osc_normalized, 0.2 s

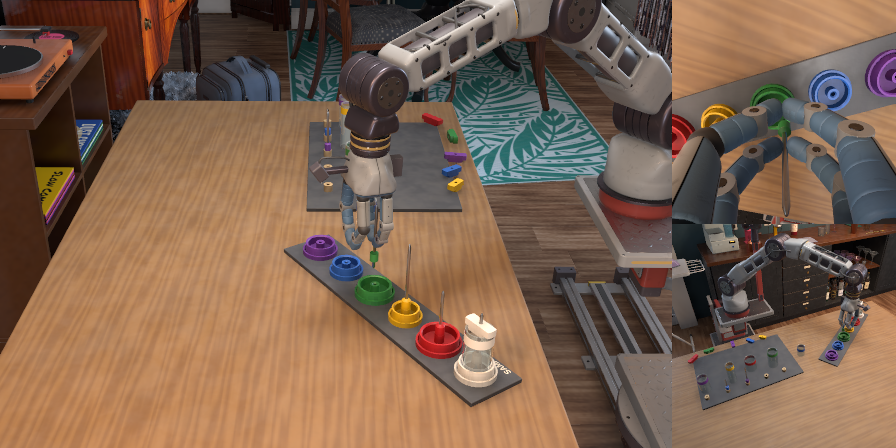R 889 415 109, 3 -1 -100, 33 -95 2, 0, tips 18 -7 146, 18 6 146, -18 9 147, -18 -8 147. Base. Camera 943 1577 772, -1 -88 -48, -100 0 1

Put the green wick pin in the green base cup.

[-0.011, 0.060, -0.066, -0.007, -0.001, -0.001, 1.00, 0.000, 0.000, 0.000, 0.000, 0.000, 0.000, 0.000, 0.000, 0.000, 0.000, 0.000, 0.000, 0.000, 0.000, 0.000]
